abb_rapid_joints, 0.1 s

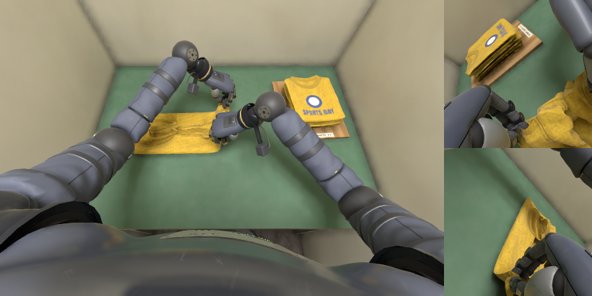R joints 29 15 -48 102 55 -76 -46, 426 44 853, 13 5 -99, -13 99 3, 0, tips 15 46 121, 18 61 125, 4 57 125, -13 53 121, -27 54 109. L joints 41 14 -33 73 61 -80 -53, 578 66 854, 0 0 -100, -18 98 0, 0, tips 12 -52 119, 22 -55 126, 3 -59 127, -12 -50 122, -27 -52 109. Torso joints 735. Base. Head 7 63. Camera 113 8 1426, 45 6 -89, 13 -99 0
T_ROB_R: MoveAbsJ [29.1,15.3,-47.7,101.8,54.9,-75.9,-46.3], vmax, fine, tool0;
T_ROB_R: g_MoveTo 0.0;
T_ROB_R: Set_thumb [15.4,46.2,120.6];
T_ROB_R: Set_index [17.7,60.8,125.5];
T_ROB_R: Set_middle [3.7,57.5,125.1];
T_ROB_R: Set_ring [-12.7,52.6,121.1];
T_ROB_R: Set_little [-27.2,54.3,109.5];
T_ROB_L: MoveAbsJ [40.6,14.2,-32.6,72.8,60.7,-79.7,-53.3], vmax, fine, tool0;
T_ROB_L: g_MoveTo 0.0;
T_ROB_L: Set_thumb [11.7,-51.6,118.9];
T_ROB_L: Set_index [22.1,-55.3,125.6];
T_ROB_L: Set_middle [3.0,-58.7,126.7];
T_ROB_L: Set_ring [-12.4,-50.2,121.8];
T_ROB_L: Set_little [-27.4,-52.1,109.4];
Set_torso [735.0];
Set_base [0.0,0.0,0.0];
Set_head [7.5,63.2];

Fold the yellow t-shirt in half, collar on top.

T_ROB_R: MoveAbsJ [31.2,12.9,-48.7,103.1,54.1,-77.8,-42.4], vmax, fine, tool0;
T_ROB_R: Set_thumb [19.3,69.4,107.9];
T_ROB_R: Set_index [19.6,39.3,116.4];
T_ROB_R: Set_middle [4.6,48.2,120.7];
T_ROB_R: Set_ring [-12.7,53.1,121.1];
T_ROB_R: Set_little [-27.1,54.2,109.5];
T_ROB_L: MoveAbsJ [41.1,16.8,-31.3,76.5,61.6,-82.6,-51.0], vmax, fine, tool0;
T_ROB_L: Set_thumb [19.7,-71.6,106.9];
T_ROB_L: Set_index [19.4,-36.0,116.7];
T_ROB_L: Set_middle [4.4,-45.9,120.3];
T_ROB_L: Set_ring [-12.4,-49.2,121.8];
T_ROB_L: Set_little [-27.4,-51.1,109.4];
